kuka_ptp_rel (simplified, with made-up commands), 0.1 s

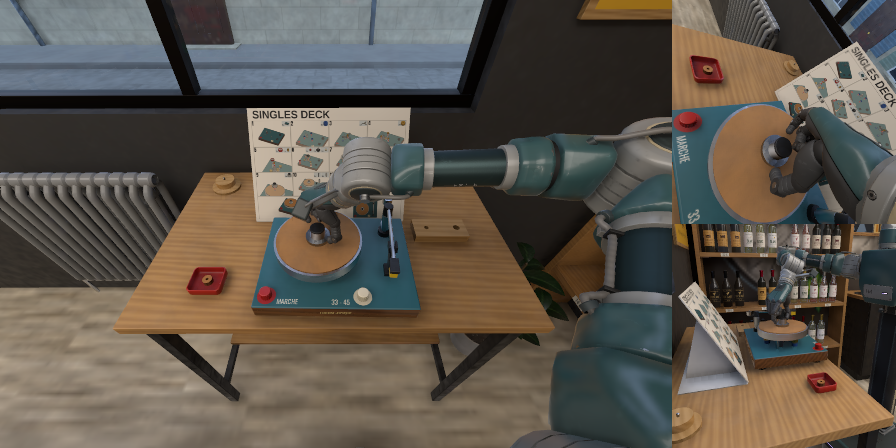R joints 105 53 -106 121 -112 56 -130, 511 -90 933, 0 0 -100, 90 43 -1, 39, tips 15 10 116, 15 85 116, 7 43 74, -10 41 66, -21 39 59. Torso joints 621. Base. Camera 132 -25 1344, 68 -18 -71, -26 -97 0

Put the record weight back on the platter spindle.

PTP_REL {A1 0.84, A2 0.01, A3 0.60, A4 -0.12, A5 1.41, A6 0.71, A7 -0.64}
